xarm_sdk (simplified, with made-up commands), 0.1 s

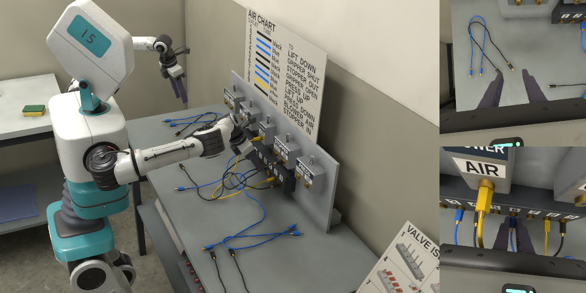R 655 -43 926, 53 -1 -85, -2 -100 0, 14. L 478 351 1080, 28 4 -96, 14 -99 0, 45. Base. Camera -124 -1472 2010, 34 78 -52, 92 -39 1
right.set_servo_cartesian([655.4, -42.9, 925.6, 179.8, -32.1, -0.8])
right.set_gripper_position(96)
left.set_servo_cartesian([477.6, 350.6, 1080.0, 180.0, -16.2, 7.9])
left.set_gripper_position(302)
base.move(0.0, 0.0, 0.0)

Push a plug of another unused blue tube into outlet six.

right.set_servo_cartesian([665.2, -43.4, 924.5, 179.9, -33.0, -0.8])
right.set_gripper_position(3)
left.set_servo_cartesian([479.3, 351.0, 1079.1, 180.0, -16.0, 7.9])
base.move(0.3, 0.0, 0.0)
